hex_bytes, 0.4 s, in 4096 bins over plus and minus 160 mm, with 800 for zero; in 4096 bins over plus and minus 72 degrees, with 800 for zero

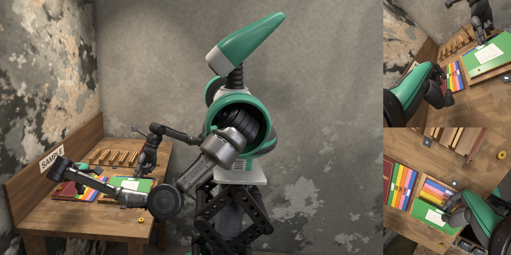R -206 579 927, -31 49 -82, -2 86 52, 9, tips 15 35 124, 22 59 125, 6 59 126, -10 42 57, -22 41 51. L -366 550 788, -3 96 26, 11 26 -96, 17, tips 17 -25 106, 17 -70 108, 6 -43 75, -10 -40 66, -21 -39 60. Base. Camera 1500, 2 35 94, 100 -6 0

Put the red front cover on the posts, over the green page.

9A15966357A278D6F0C5E8017E480080681B8008008258008017F484D80A7F0855800800800800800800D1F800800800800800800800800800800800800800800800800800800
